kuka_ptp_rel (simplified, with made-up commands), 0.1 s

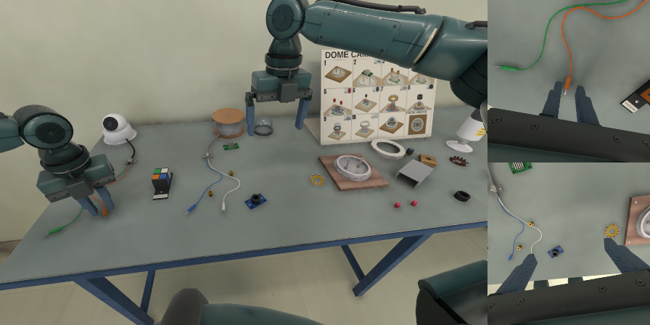R joints 112 39 -97 89 107 -97 50, 491 -192 166, 0 0 -100, 0 -100 0, 110. L joints 111 46 -118 101 102 -75 68, 467 230 28, -1 0 -100, 31 -95 -1, 23. Torso joints 262. Base. Head -14 40. Camera 112 -21 400, 74 -19 -64, -24 -97 0

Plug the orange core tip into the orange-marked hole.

R: PTP_REL {A1 -0.08, A2 0.03, A3 -0.04, A4 0.07, A5 -0.06, A6 0.10, A7 0.02}
L: PTP_REL {A1 0.53, A2 -0.35, A3 -1.38, A4 -0.27, A5 0.40, A6 1.02, A7 -0.39}
SET_torso({t1 0.9})
